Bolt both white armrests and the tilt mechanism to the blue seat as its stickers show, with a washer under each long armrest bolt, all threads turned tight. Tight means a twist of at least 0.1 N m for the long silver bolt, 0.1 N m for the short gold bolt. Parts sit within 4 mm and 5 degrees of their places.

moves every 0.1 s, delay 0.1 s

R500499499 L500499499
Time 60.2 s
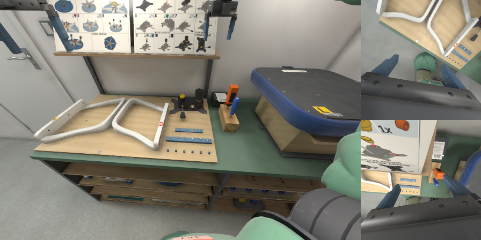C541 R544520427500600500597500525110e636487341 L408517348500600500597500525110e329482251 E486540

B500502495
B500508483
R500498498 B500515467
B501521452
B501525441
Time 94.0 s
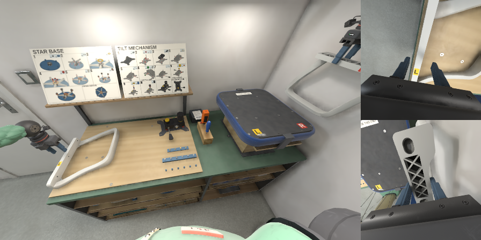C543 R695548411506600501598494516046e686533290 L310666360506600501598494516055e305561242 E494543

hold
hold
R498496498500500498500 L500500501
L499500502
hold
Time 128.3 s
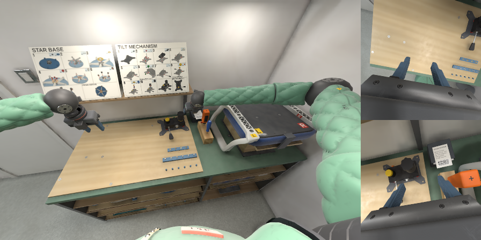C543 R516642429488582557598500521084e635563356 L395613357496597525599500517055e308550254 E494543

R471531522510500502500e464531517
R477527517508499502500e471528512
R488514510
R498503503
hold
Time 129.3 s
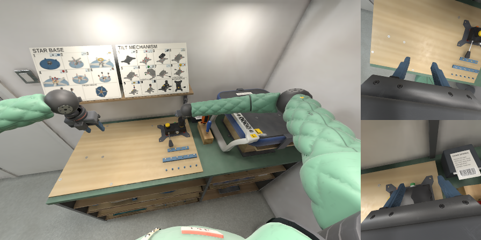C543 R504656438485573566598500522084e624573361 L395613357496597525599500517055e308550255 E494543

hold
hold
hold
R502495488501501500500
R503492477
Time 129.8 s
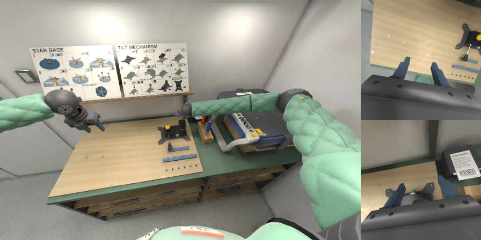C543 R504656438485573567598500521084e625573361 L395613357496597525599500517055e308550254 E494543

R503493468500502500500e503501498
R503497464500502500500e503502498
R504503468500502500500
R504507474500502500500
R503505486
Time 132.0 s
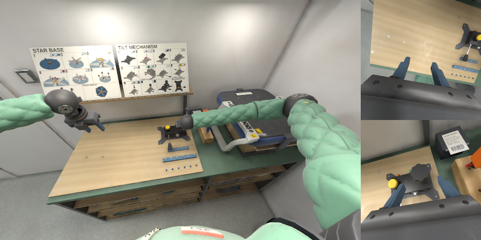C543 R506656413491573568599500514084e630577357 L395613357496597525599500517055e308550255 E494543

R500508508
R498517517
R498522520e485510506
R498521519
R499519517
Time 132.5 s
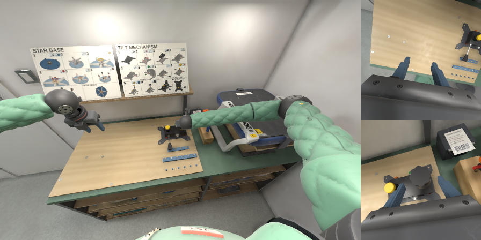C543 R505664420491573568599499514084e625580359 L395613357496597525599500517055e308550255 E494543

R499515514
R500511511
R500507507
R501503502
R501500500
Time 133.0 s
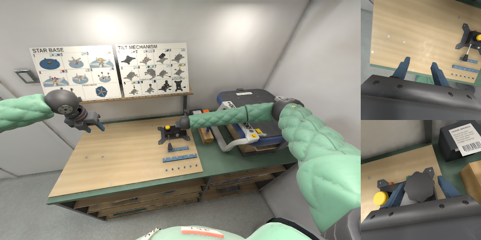C543 R504671426491573568599500514084e623584359 L395613357496597525599500517055e308550255 E494543

hold
hold
R501498499500501500460
R501498499500501500460
R501499499500500500460
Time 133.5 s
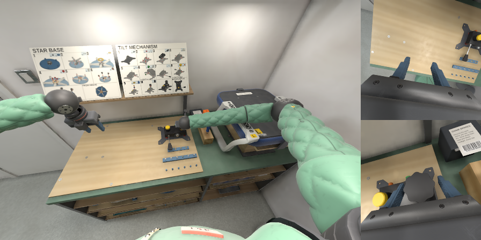C543 R504671426491573568599500513072e623584359 L395613357496597525599500517055e308550255 E494543

R501499499500500501460
R501499499500500501460
R501499499500500500490
R501498499500500500490
R501498499500500500490
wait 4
R501485499e497491504
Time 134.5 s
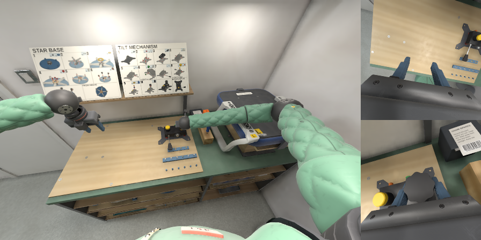C543 R504671426491573568599500513057e623584359 L395613357496597525599500517055e308550255 E494543

R502471499500499500500e502481504
R503453498500495501500e512474500
R507440493500492503500e522469494
R515434491500490504500e531464488
R520432491500489504500e535460484
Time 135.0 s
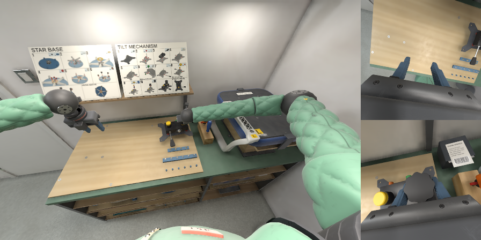C543 R508650424486574566597498523057e632569357 L395613356496597525599500517055e308550253 E494543

R524434491500488503500e538462479
R525435491500488502500e538462476
R528437492500488502500e536467473
R531439492499487503500
R535441493499486503500
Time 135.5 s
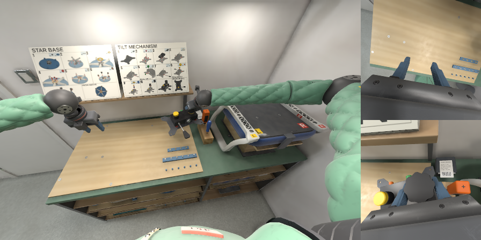C543 R521619420471574561589498545057e653550342 L395613357496597525599500517055e308550254 E494543

R539444495500486503500e537470461
R544446499500486502500e534471460
R546449502499485502500e530479461
R549455506499484502500e528489462
R552458509499484502500e524497466
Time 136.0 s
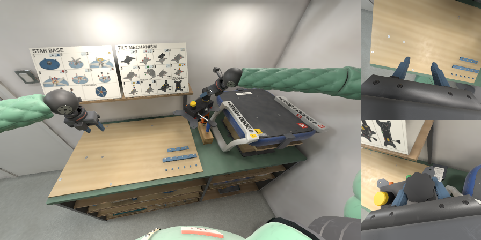C543 R544595421454574550572498569057e672538320 L395613357496597525599500517055e307550254 E494543

R554467511499484502500e517503474
R556475513499483502500e513508480
R558482515500483502500e509511486
R560486516499483502500e505512493
R561492516499483501500e501512500
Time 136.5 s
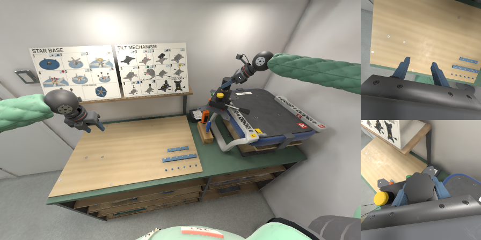C543 R573586429440573532546499589057e680542307 L395613357496597525599500517055e307550254 E494543

R560494515499483501500e497509507
R560497515499483501500e494506512
R560498515498484501500e491504517
R559501516498484500500e487504523
R559503516498483500500e483503528
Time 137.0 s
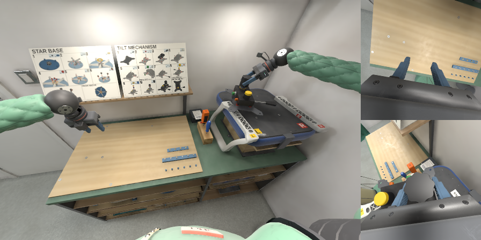C543 R605588438433573511515499599057e678546309 L394613357495597525599500517055e306550254 E494543

R557509515498483500500e479505535
R551513513498484499500e476506538
R537516509498487499500e477508534
R520516503498492500500e482509526
R508508499498496499500e486504520
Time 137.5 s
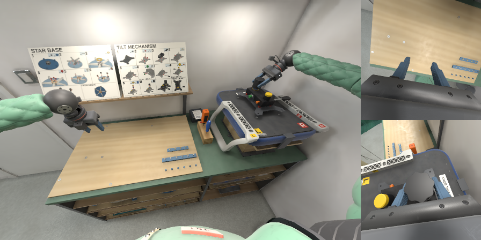C543 R628597444432573493488498599057e671549319 L394613357495597525599500517055e306550253 E494543

hold
hold
hold
hold
R501496499496500500500
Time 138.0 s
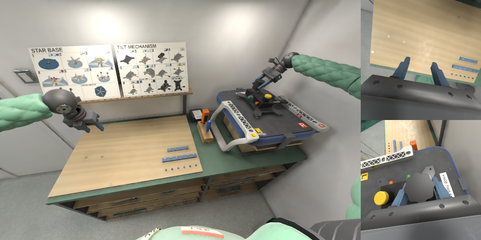C543 R629598444432573493487498599057e671549321 L394612357496597525599500517055e307550254 E494543

hold
hold
R500494497497500500500
hold
hold
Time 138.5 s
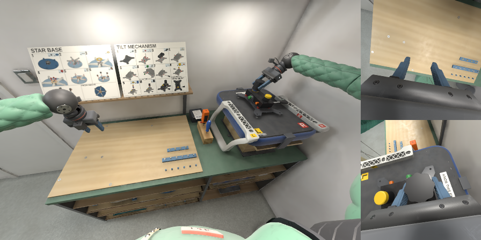C543 R629598444432573491487499599057e671549321 L394612357495597525599500517055e306550253 E494543

R499494498497500499500
hold
hold
hold
hold
R499493496
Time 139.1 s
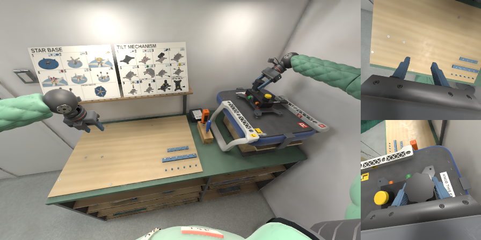C543 R629598444432573491487500599057e671549321 L394612357495597525599500517055e306550253 E494543

hold
R499493497497500500500
hold
hold
hold
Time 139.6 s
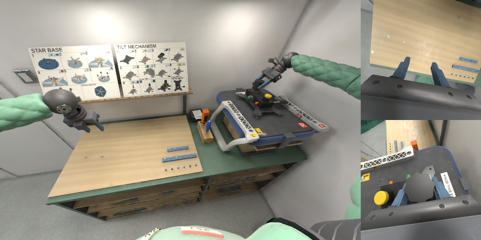C543 R628598444432573491487500599057e671549321 L394612357495597525599500517055e306550253 E494543

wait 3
R500499498497499498500
R500504498497499496500
R500505499497499496500
R500502498
R500501498497500499500
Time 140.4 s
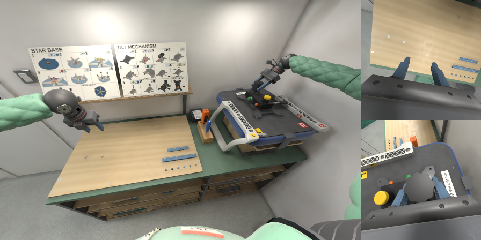C543 R628602444436576490485501599057e670549322 L394612357495597525599500517055e306550253 E494543

R500500498497500499500
R500497498
hold
R500495498
hold
R499499498500500500527
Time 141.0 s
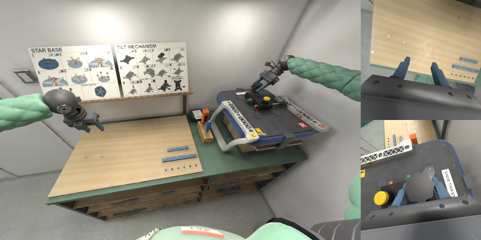C543 R628604444436576490485501599057e670550322 L394612357495597525599500517055e306550254 E494543

hold
hold
hold
hold
hold
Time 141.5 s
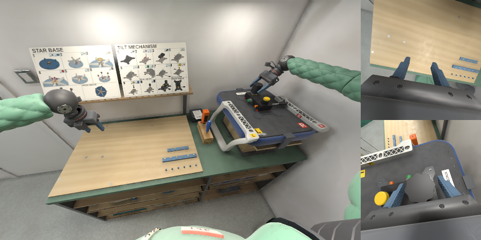C543 R629604445436576490485501599084e670550323 L395612357496597525599500517055e307550255 E494543

hold
hold
R500496498
R505489499
R512482500e493494509
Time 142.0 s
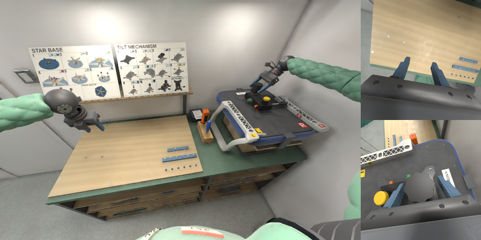C543 R629603445436576490485501599084e670550323 L395612357495597525599500517055e307550254 E494543

R516478501
R518475502
R517477502
R514479501
R508486500
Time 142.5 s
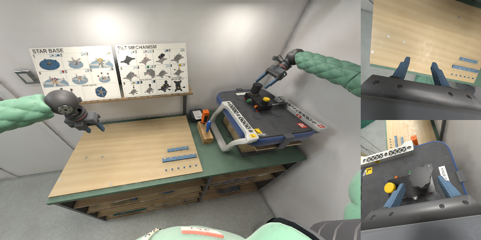C543 R638593446436576490485501599084e669547324 L395613357495597525599500517055e307550255 E494543

hold
hold
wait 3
R498498499
hold
hold
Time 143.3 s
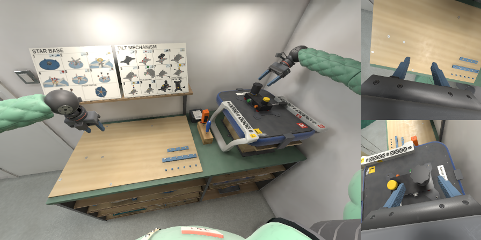C543 R640591446436576490485501599084e669547324 L395613357495597525599500517055e307550254 E494543

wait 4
R484491492499503498460
R467485485498507496460e507492490
R454486478497511495460e511491484
R447492474496513494460e511495482
R444502474496514494469e508498487
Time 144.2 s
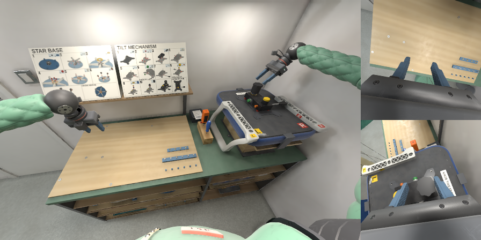C543 R625588440440580494498505600045e675543315 L394613357496597525599500517055e307550254 E494543

R444513475496515494500e505499492
R445521475495516494500e502500497
R447523476495516494500e499500502
R450524476495516494500e497500505
R448526474495516493500e494498510
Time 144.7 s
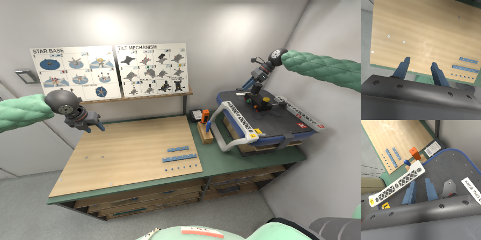C543 R596597427450586503527512595024e678543310 L395613357496597525599500517055e307550255 E494543

R450527475495516493500e491498515
R451528476495516493500e489497518
R452530476495516494500e486497522
R454532477495517494500e482498527
R456535477495517493500e479500531
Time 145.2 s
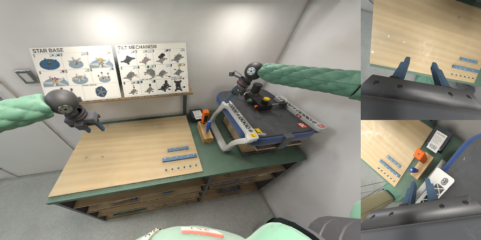C543 R569613415463593509556515581024e673541319 L395613357496597525599500517055e307550255 E494543

R458538477495516493500e476501534
R459540476495516493500e470501538
R461542477495516493500e469504538
R461543477495516494500e466508539
R463543479495516494500e461510541
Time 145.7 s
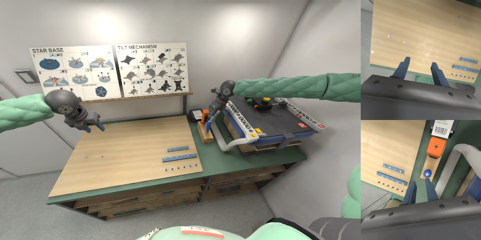C543 R547635403479597509580512559024e659542336 L395613357496597525599500517055e307550255 E494543

R464546479496515494500e458515541
R465547479496514494500e457518539
R467548479496514494500
R467547481496513495500
R466547480496512495500e453531531
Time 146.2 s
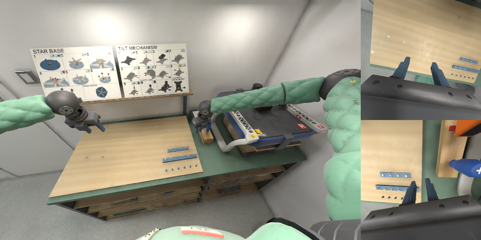C543 R528662392492600505594506534024e638553355 L395614357496597525599500517055e308550255 E494543

R468546481497511496500e454530527
R471540483498510496500e458529522
R477532486498508497500e463525517
R487518492
R496505496500501500500
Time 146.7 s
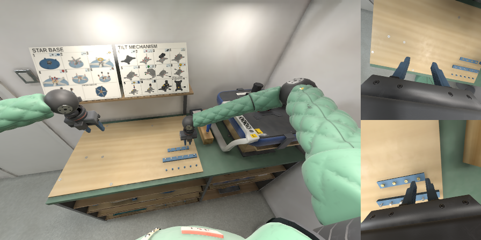C543 R512683383500600500599500517024e620564364 L395613357496597525599500517055e308550254 E494543

hold
R502498499
hold
hold
R501499500
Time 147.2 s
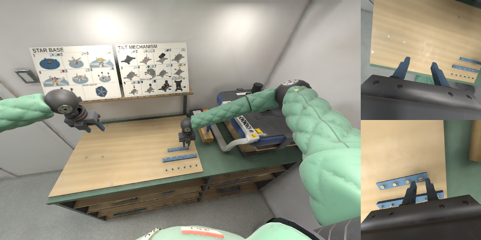C543 R512684383500600500599500517024e620564365 L395613357496597525599500517055e308550255 E494543

R502500501
hold
R502499500
hold
hold
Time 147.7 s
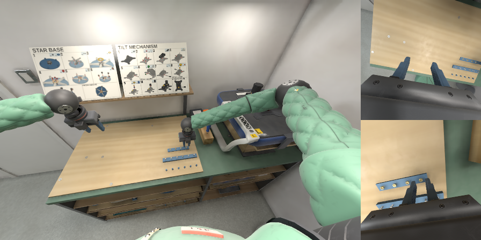C543 R512684384500600500599500517024e620565364 L395613357496597525599500517055e308550255 E494543

hold
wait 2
R501506498
R500513498
R500513498
R501509499
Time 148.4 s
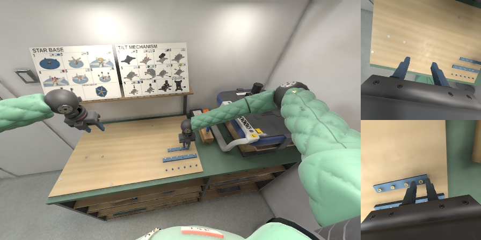C543 R512688383500600500599500517024e619567365 L395613357496597525599500517055e308550255 E494543

R501504499
hold
hold
R501499499
R501499499500500500476
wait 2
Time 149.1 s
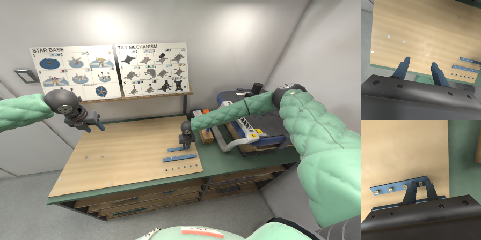C543 R512690383500600500599500517019e619568365 L395613357496597525599500517055e308550255 E494543

hold
hold
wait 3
R504485502500498500500
R508470505500495500500e507481499
R516458512500491500500e514472496
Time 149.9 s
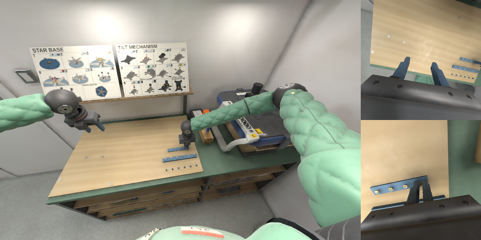C543 R513686384500600500598500519010e621564364 L395613357496597525599500517055e308550254 E494543

R524454517500488500500e520469492
R529451522500486500500e523470489
R531453525500486500500e522473488 Le501500505
R534454528499485500500e523474486
R534456527499485500500
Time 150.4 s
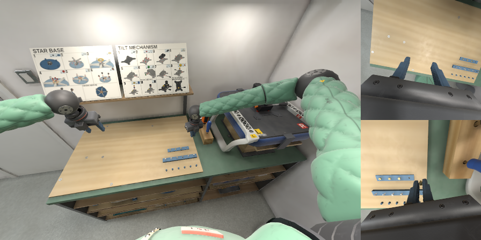C543 R527661395500600500591500542010e635547357 L395613357496597525599500517055e308549255 E494543

R535455529500485500500
R536457529500485499500
R536458531501484499500e514484488
R536461531500484500500e512485489
R537462534500484500500e508489492
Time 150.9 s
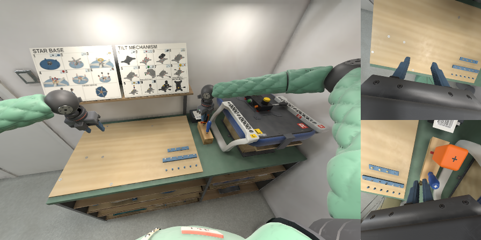C543 R545639412500600500575500566010e647537347 L395613357496597525599500517055e308550254 E494543

R537464535500484500500e507492493
R538467537501483500500e504495496
R540470537501483499500e501495498
R542473536500483499500e499497500
R544475535500483500500e499500501
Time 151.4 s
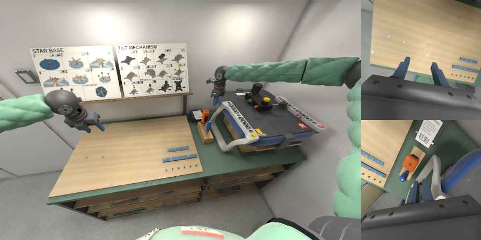C543 R565621432500600500551500586010e651533343 L395613357496597525599500517055e307550254 E494543

R547478533501483500500e500502501
R551482531501482500500e500504501
R553485529500482500500e498503502
R554486528501483499500e496504505
R555487526501483499500e496505505
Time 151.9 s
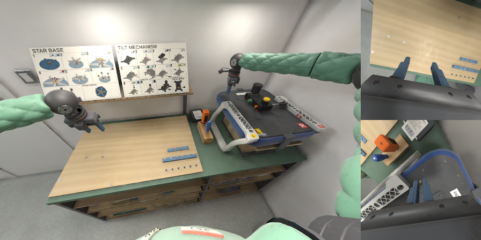C543 R592611450499600499521501598010e654533340 L395613357496597525599500517055e307550254 E494543

R556490525501483500500e495506506
R557491523500482500500e493508508
R557493520500483499500e492508508
R559497517501483499500e492509510
R559501511501483499500e494509507
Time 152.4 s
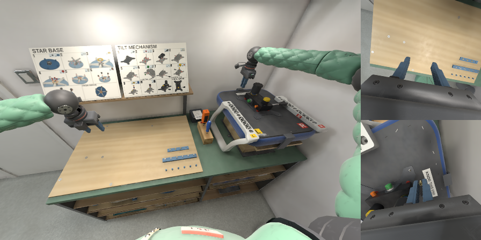C543 R622607463499600499488501599010e654536340 L395613357496597525599500517055e307550254 E494543

R558510501501483499500e500513502
R554518491501483500500e506516497
R540525483500487500500
R525525481500491500500
R512516487500495499500
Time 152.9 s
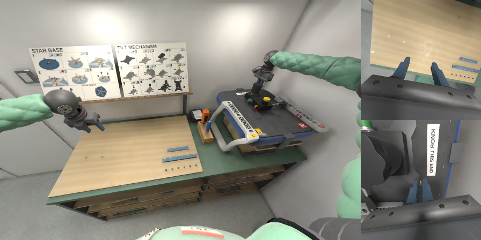C543 R649616461500600500461500592010e661542334 L395613357495597525599500517055e307550254 E494543

R503504495
hold
hold
hold
hold
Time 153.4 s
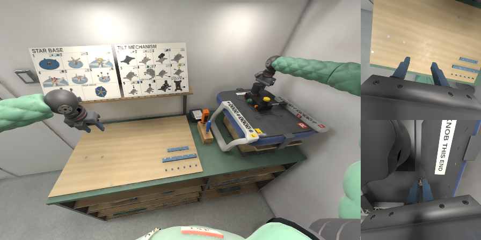C543 R651619459500600500459500591010e661542333 L395613357496597525599500517055e307550254 E494543

R500497497
R499497496
hold
hold
hold
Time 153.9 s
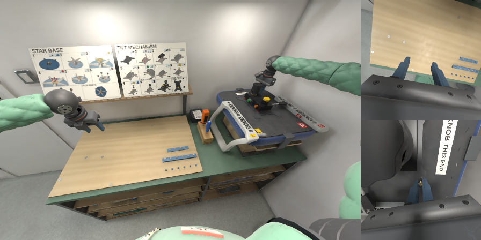C543 R651619458500600500459500591010e662542333 L395613357495597525599500517055e307550254 E494543

R499498499
hold
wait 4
R499502499
R499506499
R500507499
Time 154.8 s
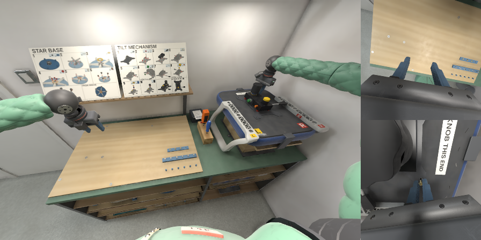C543 R650620458500600500459500591010e662543333 L395613357496597525599500517055e307550254 E494543

R500505499
R500503499
R499502499
R499502498
R499501498
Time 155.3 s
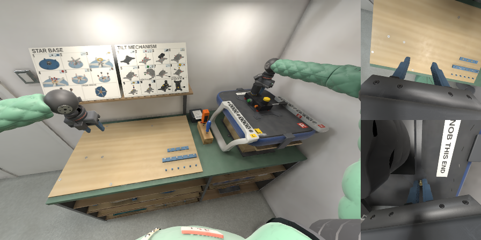C543 R650623459500600500459500591010e661545333 L395613357495597525599500517055e307550254 E494543

hold
R500499499
hold
hold
R499498499501500500514
